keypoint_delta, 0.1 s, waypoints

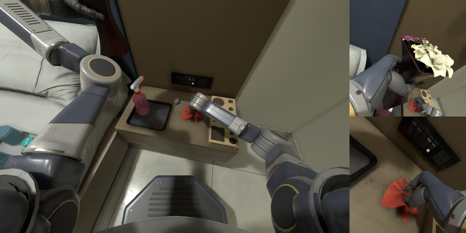R 108 626 487, 0 100 0, 12 0 99, 3, tips 14 33 125, 21 50 126, 5 52 126, -13 48 122, -27 49 109. L -236 142 516, 91 42 3, 3 1 -100, 45, tips 15 -19 124, 21 -79 125, 4 -79 125, -12 -79 122, -27 -79 109. Base. Head 0 54. Camera 652, 0 82 58, 100 0 0

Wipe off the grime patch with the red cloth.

R517503499501499505500499496t508547474i496473485m499486492r500499500l500500500 L500499500500500515501501485t502455481i499527493m500513497r500507498l500504500 B500500500 E497500
